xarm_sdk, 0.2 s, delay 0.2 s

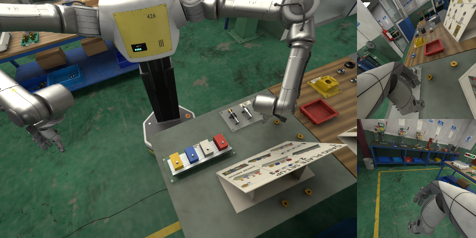R 541 -400 338, 35 -12 -93, -49 -87 -7, 51, tips 13 17 134, 26 84 135, 7 84 136, -11 43 71. L 483 508 111, 6 4 -100, 62 -79 1, 40, tips 14 -23 134, 25 -79 135, 7 -79 135, -11 -44 72. Base. Camera 886 43 880, -55 3 -84, 18 98 -9
right.set_servo_cartesian([541.0, -400.2, 337.7, -175.9, -21.6, -30.6])
right.set_gripper_position(415)
right.move_thumb(13.1, 17.3, 133.7)
right.move_index(26.0, 84.1, 135.5)
right.move_middle(6.8, 84.2, 135.5)
right.move_ring(-10.9, 43.3, 71.3)
left.set_servo_cartesian([482.8, 508.3, 110.7, 179.6, -4.1, 38.0])
left.set_gripper_position(326)
left.move_thumb(14.0, -22.9, 133.8)
left.move_index(25.3, -78.7, 135.1)
left.move_middle(6.9, -78.9, 135.5)
left.move_ring(-10.8, -43.8, 71.7)
base.move(0.0, 0.0, 0.0)

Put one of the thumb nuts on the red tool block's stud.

right.set_servo_cartesian([540.9, -399.9, 337.8, -175.9, -21.6, -30.6])
right.set_gripper_position(413)
right.move_thumb(12.9, 17.6, 133.7)
right.move_index(26.0, 84.8, 135.5)
right.move_middle(7.1, 84.5, 135.6)
right.move_ring(-10.9, 43.7, 70.5)
left.set_servo_cartesian([466.3, 593.1, 70.8, 179.7, -1.0, 43.7])
left.set_gripper_position(328)
left.move_thumb(14.2, -22.6, 133.8)
left.move_index(25.3, -79.0, 135.1)
left.move_middle(6.9, -79.3, 135.0)
left.move_ring(-10.8, -43.8, 71.8)
